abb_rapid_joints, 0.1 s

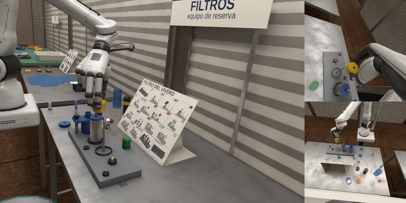R joints 34 5 113 -63 83 87, 365 -368 241, 0 2 -100, -63 -77 -2, 38, tips 22 36 176, 34 97 178, 9 94 177, -14 60 80, -31 59 73. Torso joints 587. Base. Camera 83 -1154 507, 53 79 -29, 84 -53 9
MoveAbsJ [34.5,5.3,113.3,-62.5,83.3,87.0], vmax, fine, tool0;
g_MoveTo 38.1;
Set_thumb [21.6,35.9,176.2];
Set_index [33.7,96.7,178.1];
Set_middle [9.1,93.9,177.2];
Set_ring [-14.4,60.0,79.7];
Set_little [-31.1,59.5,72.6];
Set_torso [587.5];
Set_base [0.0,0.0,0.0];

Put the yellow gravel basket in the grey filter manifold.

MoveAbsJ [34.9,6.2,114.1,-63.1,82.0,89.1], vmax, fine, tool0;
g_MoveTo 23.3;
Set_thumb [22.9,52.5,172.4];
Set_index [32.9,86.3,175.4];
Set_middle [9.0,86.8,174.9];
Set_ring [-14.7,60.4,79.2];
Set_little [-30.4,59.0,72.9];
